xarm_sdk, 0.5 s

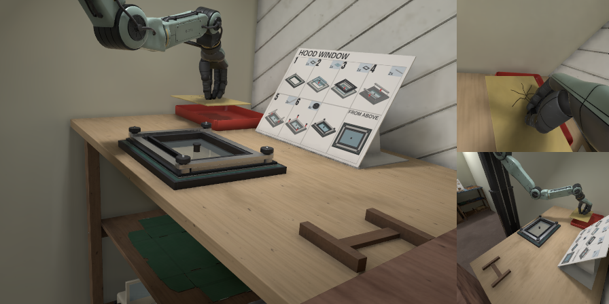R 671 398 100, -1 0 -100, 68 73 -1, 8, tips 19 40 148, 27 67 150, 5 67 150, -16 61 146. Base. Camera 41 -880 283, 47 84 -26, 88 -48 5
arm.set_servo_cartesian([670.6, 397.6, 99.6, -179.6, -0.3, 137.1])
arm.set_gripper_position(56)
arm.move_thumb(19.3, 40.2, 148.2)
arm.move_index(26.9, 67.2, 150.2)
arm.move_middle(4.8, 66.7, 150.0)
arm.move_ring(-16.2, 60.9, 145.9)
base.move(0.0, 0.0, 0.0)

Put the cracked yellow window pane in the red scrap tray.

arm.set_servo_cartesian([721.3, 410.0, 57.9, -180.2, 0.0, 137.6])
arm.set_gripper_position(0)
arm.move_thumb(20.3, 49.1, 146.0)
arm.move_index(26.4, 60.2, 147.7)
arm.move_middle(5.1, 64.0, 149.0)
arm.move_ring(-16.2, 61.3, 145.9)
base.move(0.1, 0.0, 0.0)
